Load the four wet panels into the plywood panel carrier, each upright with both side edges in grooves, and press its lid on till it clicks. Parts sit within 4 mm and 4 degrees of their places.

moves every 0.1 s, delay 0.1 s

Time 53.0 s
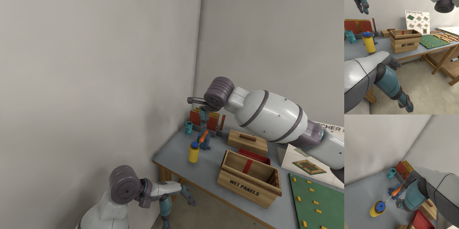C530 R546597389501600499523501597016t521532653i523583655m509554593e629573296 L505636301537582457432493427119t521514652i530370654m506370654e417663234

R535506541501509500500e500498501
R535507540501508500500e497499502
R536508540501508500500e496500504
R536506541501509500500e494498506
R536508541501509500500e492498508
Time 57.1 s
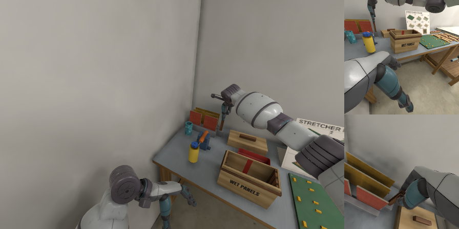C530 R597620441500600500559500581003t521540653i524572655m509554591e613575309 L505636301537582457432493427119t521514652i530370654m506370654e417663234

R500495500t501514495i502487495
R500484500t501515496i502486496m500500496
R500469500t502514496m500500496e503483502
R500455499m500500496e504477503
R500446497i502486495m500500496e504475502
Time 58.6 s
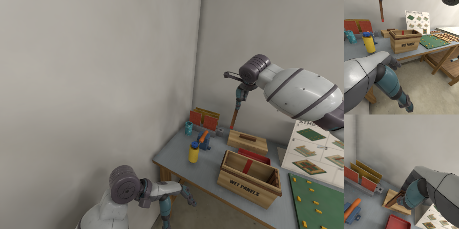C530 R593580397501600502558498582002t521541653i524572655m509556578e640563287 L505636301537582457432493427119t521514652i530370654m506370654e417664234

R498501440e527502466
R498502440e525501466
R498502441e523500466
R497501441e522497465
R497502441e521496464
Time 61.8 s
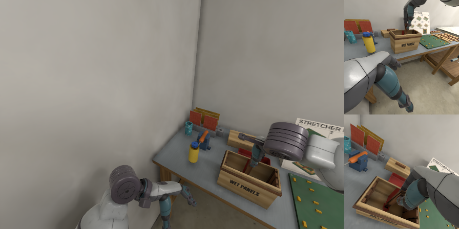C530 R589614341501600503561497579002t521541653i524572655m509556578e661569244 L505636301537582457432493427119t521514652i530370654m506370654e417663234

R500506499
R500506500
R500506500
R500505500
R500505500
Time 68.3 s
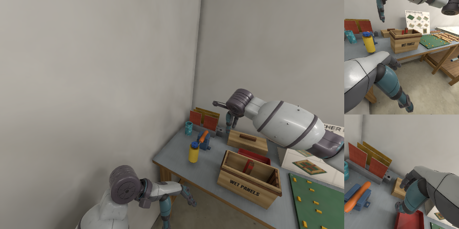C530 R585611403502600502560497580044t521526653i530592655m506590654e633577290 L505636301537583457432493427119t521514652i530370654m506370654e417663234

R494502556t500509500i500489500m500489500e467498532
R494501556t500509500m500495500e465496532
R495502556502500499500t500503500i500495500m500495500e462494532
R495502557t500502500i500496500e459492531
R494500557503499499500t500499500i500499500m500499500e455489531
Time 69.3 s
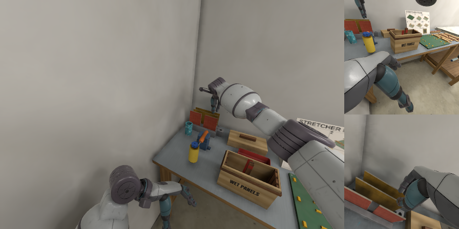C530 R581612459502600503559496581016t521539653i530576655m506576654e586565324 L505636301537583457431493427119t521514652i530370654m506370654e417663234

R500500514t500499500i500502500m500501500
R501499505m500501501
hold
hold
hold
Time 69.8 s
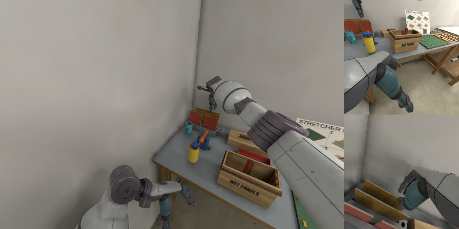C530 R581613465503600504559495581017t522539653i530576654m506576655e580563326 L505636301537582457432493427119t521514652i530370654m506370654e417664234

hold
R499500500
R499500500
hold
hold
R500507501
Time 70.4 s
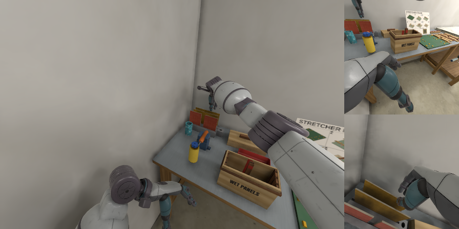C530 R580613465503600504559495581017t522539653i530576654m506576655e580563326 L505636301537582457432493427119t521514652i530370654m506370654e417664234

R500513502
R500518501
R500517501
R500516500
R500514500
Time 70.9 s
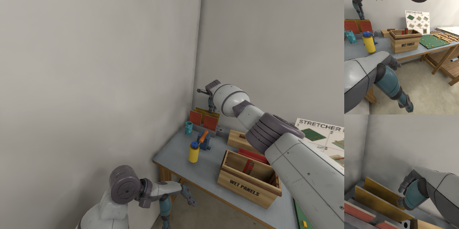C530 R580621465503600504559495581017t522539653i530576654m506576655e577566326 L505636301537582457432493427119t521514652i530370654m506370654e417663234

R500508500
hold
hold
hold
hold
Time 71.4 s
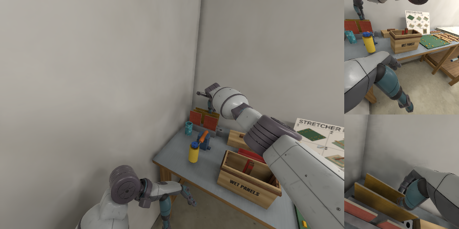C530 R580623465503600504559495581017t522539653i530576654m506576655e577567326 L505636301537582457432493427119t521514652i530370654m506370654e417663234

hold
hold
R501500500
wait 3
Rt501511498i501491497m500491496
Rt502513497
Rt502513497i500491497m500492496
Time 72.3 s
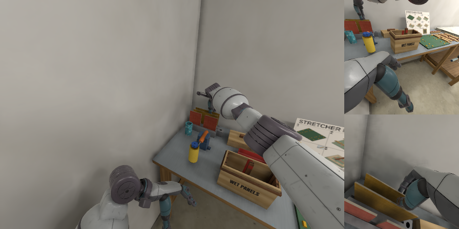C530 R581623465503600504559495581002t523547651i531570652m506570652e577567326 L505636301537582457432493427119t521514652i530370654m506370654e417663234

Rt502512497i499492497m501492496
Rt502514495i499492496
Rm501492496
Ri500493497m500493496
Rt501513495
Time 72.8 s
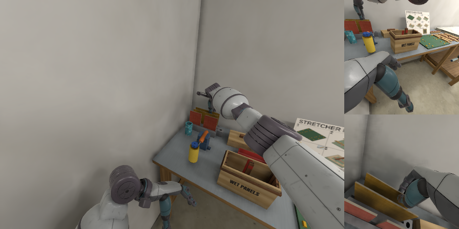C530 R581623465503600504559495581000t523549651i530568651m507568651e577567326 L505636301537582457432493427119t521514652i530370654m506370654e417663234

hold
hold
R500489500
R500477500
R500461500
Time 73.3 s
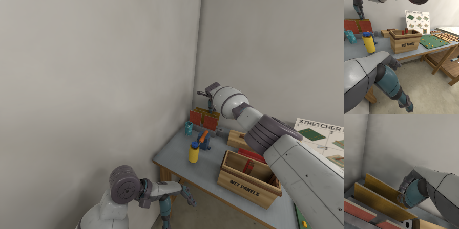C530 R581618465503600504559495581000t523549651i531568651m506568651e578566326 L505636301537582457432493427119t521514652i530370654m506370654e417663234

R500452498500500500500
R500445497e509474501
R501443495e511472500
R501444489500499500500e518477497
R502448481e527484493
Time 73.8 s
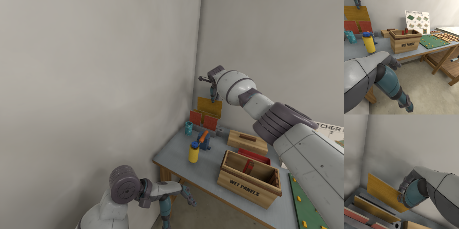C530 R581592463504600505558494581000t523549651i531569652m506567650e584554326 L505636301537582457432493427119t521514652i530370654m506370654e418664234

R504453470499499500500e539492487
R505462460499499500500e547499483
R505475451499498500500e552507477
R505483446e551509473
R506492444498498501500e549512471
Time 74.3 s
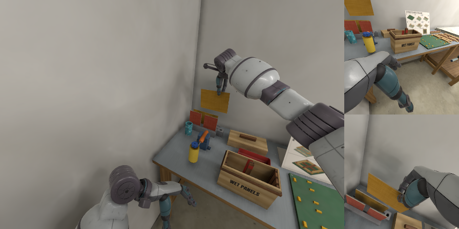C530 R582573439504600506556493582000t523549651i531569652m506567650e608555315 L505636301537582457432493427119t521514652i530370654m506370654e417664234

R506499443498498501500e545513471
R505502442498498500500e542512470
R505499442498498500500e539508469
R505501442e536508469
R506501442498498501500e533507468
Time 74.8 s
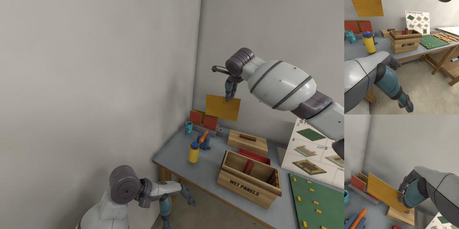C530 R584573412505600505554493584000t523549651i531569652m506567650e630560298 L505636300537582457432493427119t521514652i530370654m506370654e417663234

R505499443e532505467
R505500443498498500500e530503467
R505502442498498500500e528503467
R506500443e527501465
R506500443498498501500e526499464
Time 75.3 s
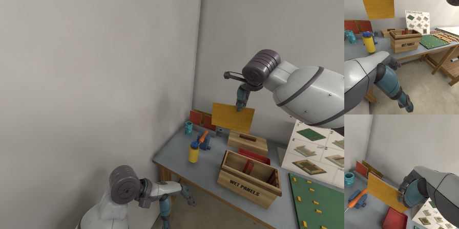C530 R586573380505600505551493586000t523549651i531569652m506567650e645562280 L505636301537582457432493427119t521514652i530370654m506370654e417664234

R505501442e525498464
R505500442498498500500e524496463
R505500443e522495462
R505499443498498500500e521493460
R505501443e520491458
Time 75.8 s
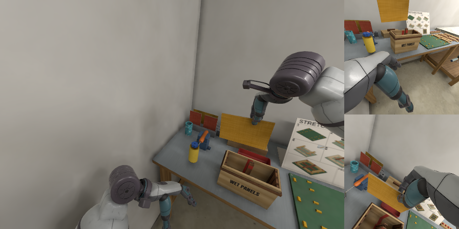C530 R588572353505600505548494587000t523549651i531569652m506567650e657560259 L505636301537582457432493427119t521514652i530370654m506370654e417663234

R505503445498498501500
R505506449499498501500
R503510464
R502514479
R501511493
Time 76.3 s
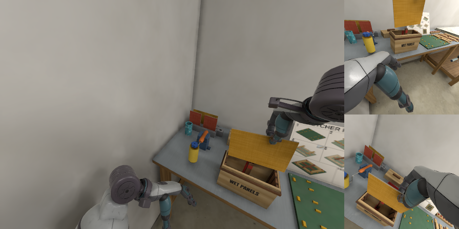C530 R589576331504600504546494589000t523549651i531569652m506567650e664556240 L505636301537582457432493427119t521514652i530370654m506370654e417664235

hold
R500500501499500500500
hold
hold
hold
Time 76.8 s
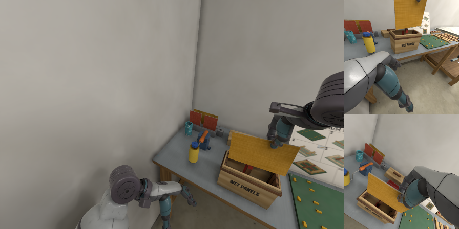C530 R589578330504600503546495589000t523549651i531569652m506567650e664556239 L505636301537582457432493427119t521514652i530370654m506370654e417663234

hold
R500506501499500502500
R501512501497501504500
R501517500497501504500
R501517500
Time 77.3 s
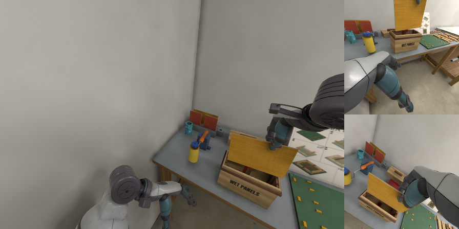C530 R589582331500600500547500588000t523549651i531569652m506567650e664557237 L505636301537582457432493427119t521514652i530370654m506370654e417663234

R500511500
hold
hold
hold
R500500500500500501500
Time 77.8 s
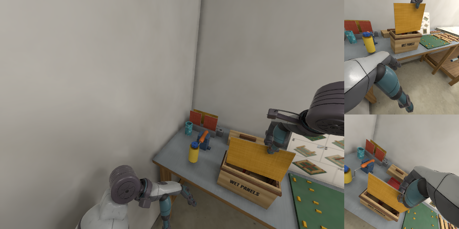C530 R589585331500600500547500588000t523549651i531569652m506567650e665557236 L505636301537582457432493427119t521514652i530370654m506370654e417663234

hold
R501502499
R500504500
R500505500500499500500
R500505500
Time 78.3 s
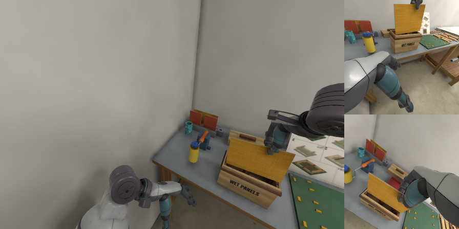C530 R589586331499600500546500589000t523549651i531569652m506567650e665557235 L505636301537582457432493427119t521514652i530370654m506370654e417663234

R500505500
R499504500
R497503501
R497502502
hold
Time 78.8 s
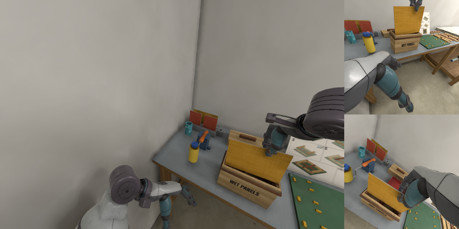C530 R589588331499600500546501589000t523549651i531569652m506567650e665558236 L505636301537582457432493427119t521514652i530370654m506370654e417663234

hold
hold
R499502499501500501500
R499505499
R500507500501500501500
R501506500
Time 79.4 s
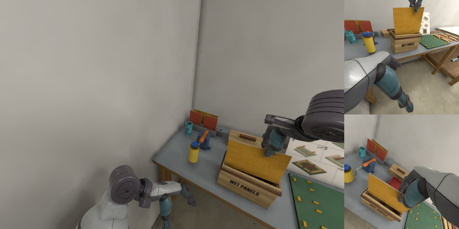C530 R588590331499600500546500589000t523549651i531569652m506567650e665559235 L505636301537582457432493427119t521514652i530370654m506370654e417664234

R500504500
hold
hold
hold
R503505499501500502500
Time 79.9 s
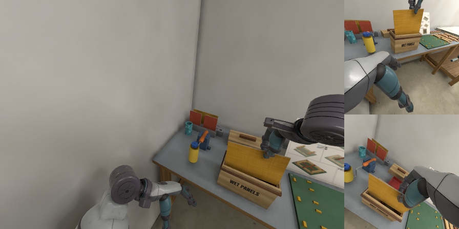C530 R588591331498600501546500589000t523549651i531569652m506567650e665559234 L505636301537582457432493427119t521514652i530370654m506370654e417663234

R506511497503500504500
R508515495504500506500
R507518495504500506500
R505526497502500503500
R501534499501500499500
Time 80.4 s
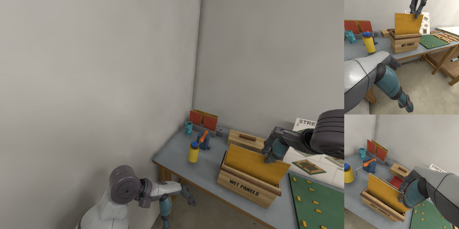C530 R591600330491599506546499589000t523549651i531569652m506567650e667555222 L505636301537582457432493427119t521514652i530370654m506370654e417664235

R499538500500500494500
R498535501500500491500
R498528500499500492500e496514516
R499520500500500495500
R500513500
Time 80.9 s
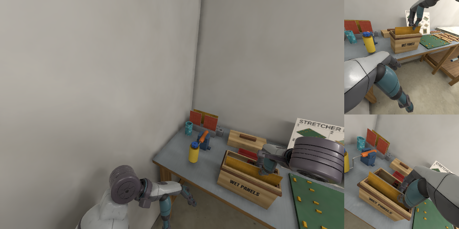C530 R591617329502600505545494589000t523549651i531569652m506567650e666561227 L505636301537582457432493427119t521514652i530370654m506370654e417664234

R500511499500500499500
R500506500
hold
R500501500
hold
Rt500510497i500494498m500496498
Rt500503499i500498499m500499499
Rt500499500i500501500m500501500
hold
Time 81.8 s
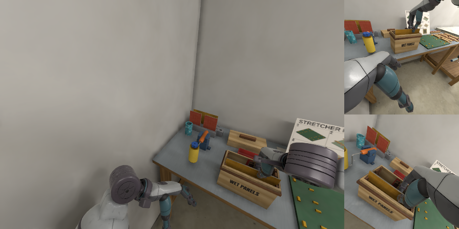C530 R591619329503600505546494589001t523548652i531570652m506568650e666562227 L505636301537582457432493427119t521514652i530370654m506370654e417664234

Rt500499500i500501500m500501500
hold
hold
R500490500
R500479502
R498472512t500501499
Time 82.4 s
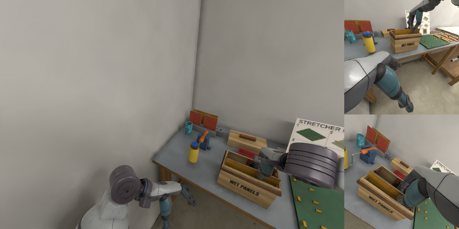C530 R591615329503600505546494589003t523546652i531571652m506569650e666562227 L505636301537582457432493427119t521514652i530370654m506370654e417663234

R495473525501501499500
R492483540503502498500t499496501i500502501m500503502
R491494550503502498500t499494502i499504502m500505503e485522547
R490501555504502498500t498494502i499504502m500506503e481521549
R490502556504502497500
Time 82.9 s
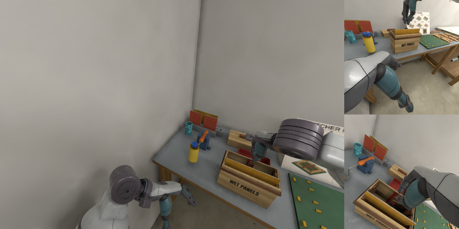C530 R588607350505599509548490587011t522542653i530574654m506573653e660569247 L505636300537582457432493427119t521514652i530370654m506370654e417663234

R490502555504502497500i500502501m500503501
R490503555504502498500t500499500
R490504555505502498500t500499500e476514540
R490504556505502497500e475511539
R490504556505502497500e473510538
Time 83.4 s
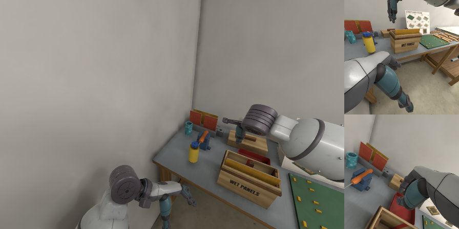C530 R584608379510598514550483585015t521540653i530576654m506576654e648578270 L505636300537583457432493427119t521514652i530370654m506370654e417663234

R490503555505502498500e472509536
R490504555505502498500e471508535
R490503555505502498500e470506534
R490503556505502497500e468504533
R490504556505502497500e467503533
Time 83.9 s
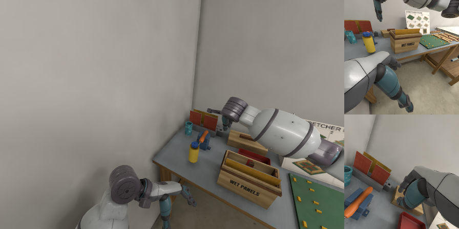C530 R580610405514597519553476582015t521540653i530576654m506576654e633581289 L505636301537583457432493427119t521514652i530370654m506370654e417663234

R490505556505502498500e466502532
R491505555505502498500e465501530
R491502553505502498500e463499529
R491503549505502498500e464498526
R493503539504502498500
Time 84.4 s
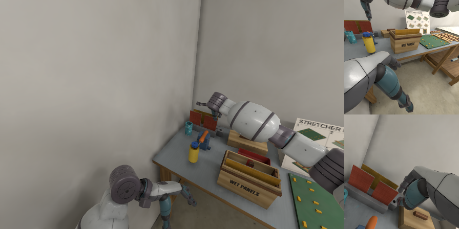C530 R575612436518595525555469578015t521540653i530576654m506576654e614581306 L505636301537583457431493427119t521514652i530370654m506370654e417663234

R496502527504501498500
R499501514
hold
hold
hold
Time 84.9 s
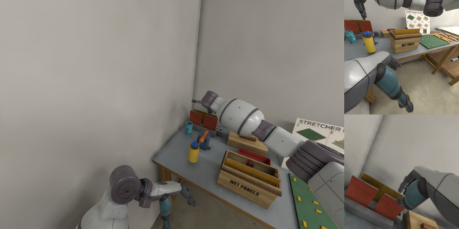C530 R574612444520594528555466576015t521540653i530576654m506576654e609581309 L505636301537582457432493427119t521514652i530370654m506370654e417664234

hold
hold
R500507501
R500514502
R500519502
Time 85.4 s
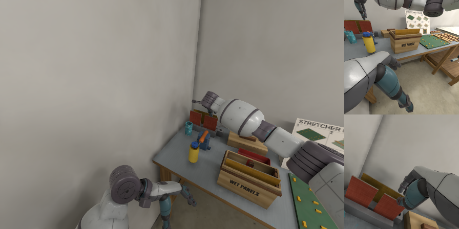C530 R574614444520594528555466576015t521540653i530576654m506576654e608582309 L505636301537582457432493427119t521514652i530370654m506370654e417664234

R500518501
R500518500
R500515500e500504499
R500508500
hold
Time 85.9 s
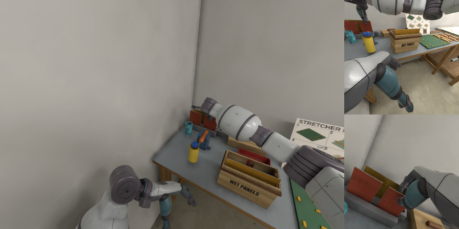C530 R574623444520594528555465576015t521540653i530576654m506576654e607585309 L505636301537582457432493427119t521514652i530370654m506370654e417663234

hold
R500500500
hold
hold
Rt501509499i500491497m500492496
Rt502514496
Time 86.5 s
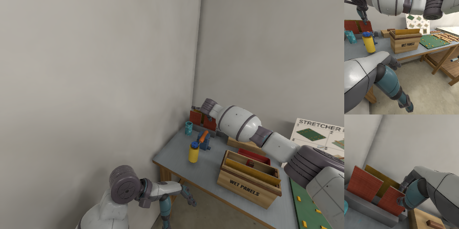C530 R574623444520594528555465576007t522544653i530571653m506572652e607585308 L505636301537582457432493427119t521514652i530370654m506370654e417663234

Rt502514496i500491497m500492496
Rt502515495i500491497m501492496
Rt502516494
Rt502517493
Rm500493496
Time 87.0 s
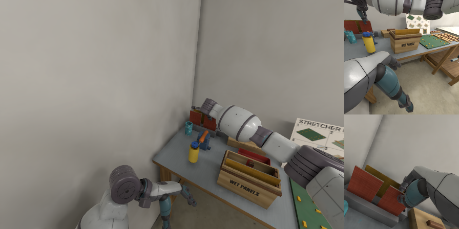C530 R574623444520594528555466576000t523548651i531569652m507569651e608585309 L505636301537582457432493427119t521514652i530370654m506370654e417663234

hold
hold
R500498501498500501500
R501495501495500503500
R501493502494501505500
R501493501493500505500
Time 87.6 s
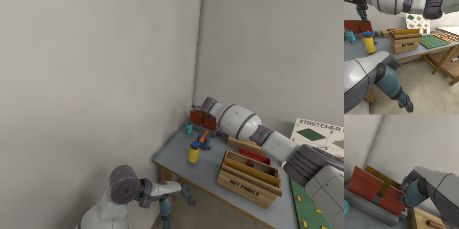C530 R575621445516596523556472578000t523549651i531568652m506569650e607583310 L505636301537582457432493427119t521514652i530370654m506370654e417663234

R501494501493500505500
R502493501493500504500
R501493502493500504500
R500493502493500505500
R500490502493500505500
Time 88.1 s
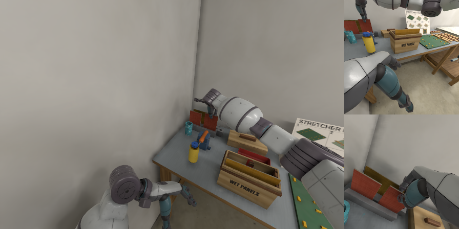C530 R575618445508599510558487581000t523549651i531568652m506568650e603579313 L505636301537582457432493427119t521514652i530370654m506370654e417663234

R501486501494500504500
R501471500496500503500e498482506
R501457499e501477506
R501447497e503475504
R501447492e506477502
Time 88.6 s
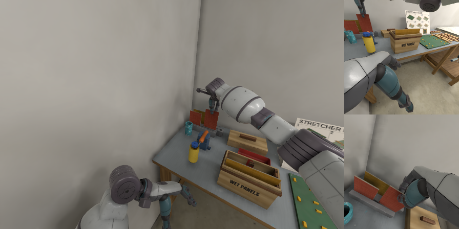C530 R575604445503600504558495581000t523549651i531568652m506567649e603570316 L505636301537582457432493427119t521514652i530370654m506370654e417663234

R504449484e514480497
R507454475e521484491
R510462464500499500500e530491484
R512470455e536497478
R513485449499499501500e539505473
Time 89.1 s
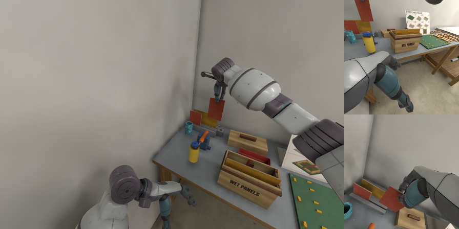C530 R578580430503600506558494582000t523549651i531568652m506567649e615563309 L505636301537582457432493427119t521514652i530370654m506370654e417663234

R514493447499499501500e539507470
R514498446499498501500e539508467
R514500445e537508466
R514501445e535507465
R514501445499499501500e533504464
